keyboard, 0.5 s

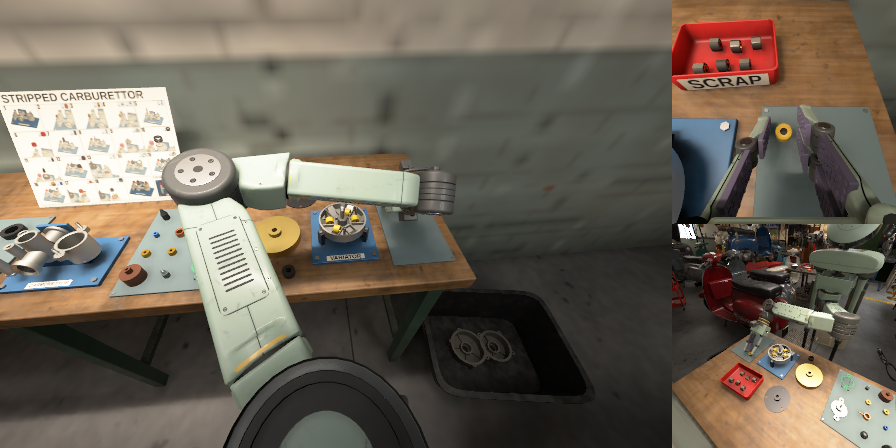R 150 439 497, -7 71 70, 100 0 10, 28. Base. Head -5 46. Camera 482, 0 72 69, 100 0 0

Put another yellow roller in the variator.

> a1 f6 x12
